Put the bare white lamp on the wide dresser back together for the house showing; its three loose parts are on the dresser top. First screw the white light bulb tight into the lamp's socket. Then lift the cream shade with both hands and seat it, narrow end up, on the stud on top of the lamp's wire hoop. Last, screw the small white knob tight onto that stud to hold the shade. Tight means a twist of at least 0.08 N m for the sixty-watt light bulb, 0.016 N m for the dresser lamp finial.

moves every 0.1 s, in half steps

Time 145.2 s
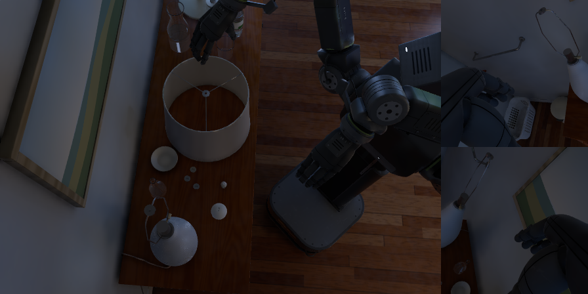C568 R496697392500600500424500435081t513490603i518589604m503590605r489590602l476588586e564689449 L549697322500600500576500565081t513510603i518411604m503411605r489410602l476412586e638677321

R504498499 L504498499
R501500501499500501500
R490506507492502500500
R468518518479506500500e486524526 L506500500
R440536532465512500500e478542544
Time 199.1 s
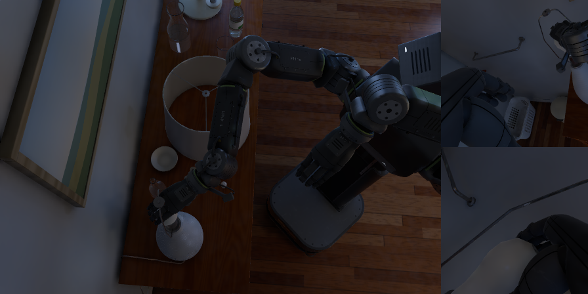C568 R464756306454587484435455439069t513499605i518580605m503580606r489580603l476581590e517719401 L549697322500600500576500565081t513510603i518411604m503411605r489410602l476412586e638677321

R503498500t500503500i500496500m501498500r501498500l500498501
Rt500505500i500494500m501496500r501496500l501496502
Ri500494500m500496500
Rt500505500i500500501m500495500r500496500l500496501
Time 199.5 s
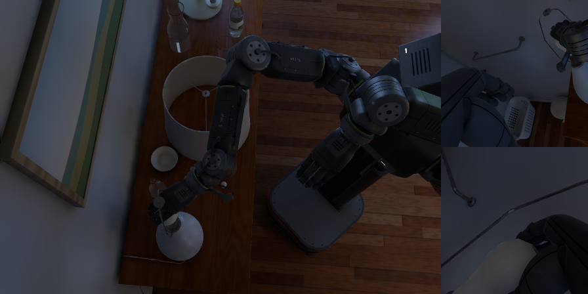C568 R464756306454588484435455439061t513503605i518577605m503577606r490576603l477577591e517719401 L549697322500600500576500565081t513510603i518411604m503411605r489410602l476412586e638677321

Rt500505500m500495500r500496500l500496501
Rt500502500i500496500m500500499r500495500l500496501
Rt500506500i500493500m500499500l500498500
Rt500511500i500491500m500497500
R506498500500502500500t500513500i500491500m500495500
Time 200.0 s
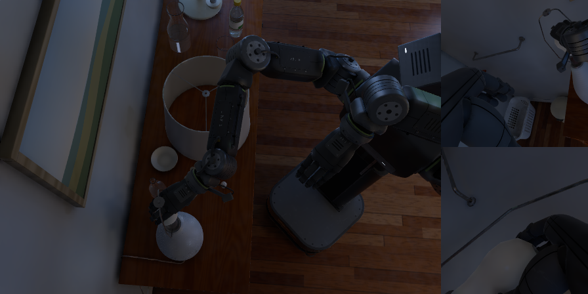C568 R464756306454588484435455439057t513507605i518577605m503577605r490571603l477572592e517719401 L549697322500600500576500565081t513510603i518411604m503411605r489410602l476412586e638677321

R507498499500516500500t500513499i500490500m500494499r500498500l500499500
R506498497500532500500
R506498495499542501500t501512499
R506498495499546501500i499490500m500495500
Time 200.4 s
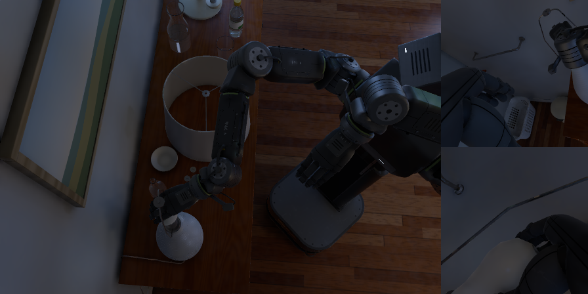C568 R464756306452588492425455452057t512507605i518576605m503576605r490571603l477571592e518718396 L549697322500600500576500565081t513510603i518411604m503411605r489410602l476412586e638677321

R506498495501548501500
R506498495501548501500
R506498495501548501500
R504498496500548500500e527506422
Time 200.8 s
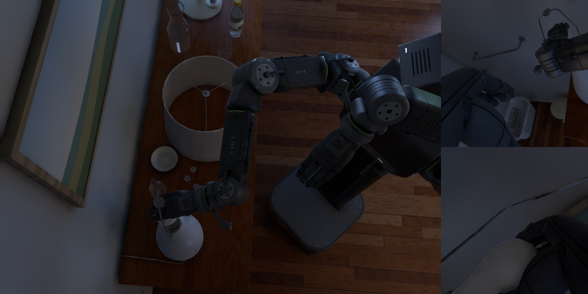C568 R464756306452588507414455475057t513507605i518576605m503576605r490570603l477571592e521719385 L549697322500600500576500565081t513510603i518411604m503411605r489410602l476412586e638677321

R504500496500548500500e536502417
R504500496501548501500e546502410
R504500496501548501500e560500403
R503500495501544501500t501510500i499493500m500497500e568506402
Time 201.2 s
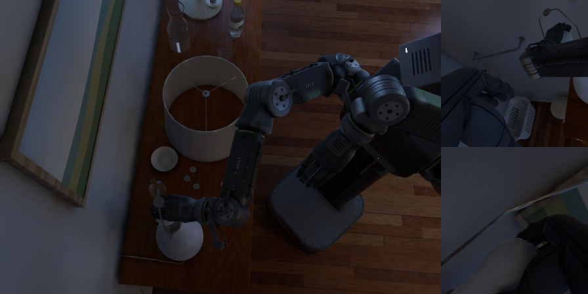C568 R464756305457588521410456501057t513507605i518576605m503576605r490570603l477571592e528718370 L549697322500600500576500565081t513510603i518411604m503411605r489410602l476412586e638677321

R504498496500532503500t500503500i500497500m500499500
Rt500499500i500500501m500501500r500501500l500501500
R503498500t500498500i500501500r500501500l500502500
Rt501498500i500501500m500501500r500502500l500503500
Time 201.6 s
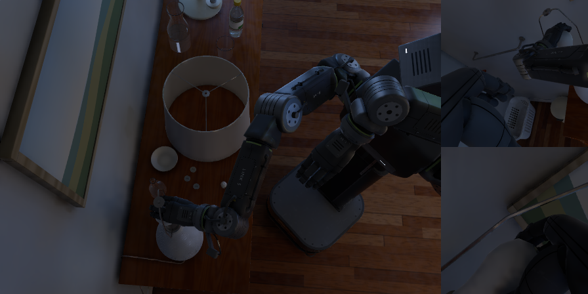C568 R464756305458587525411455510060t512505604i518578605m503578605r489572603l477573592e534719362 L549697322500600500576500565081t513510603i518411604m503411605r489410602l476412586e638677321

Rt501497500i500502500m500502500r500503500
Rt501494500i500504500m500504500r500506500l501502500
Ri500502500m500503500r500507500l500506498
Rt500496500m500501500
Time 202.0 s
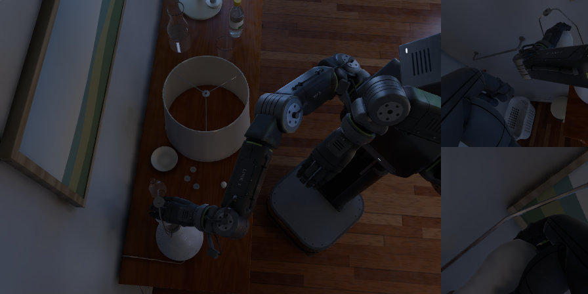C568 R464756305458587525411455510069t513500605i518581605m503581605r489578603l477578591e535719362 L549697322500600500576500565081t513510603i518411604m503411605r489410602l476412586e638677321

Ri500499500m500499500
R503498503500496500500r500501499
R504498504500484500500
R505498506500468500500
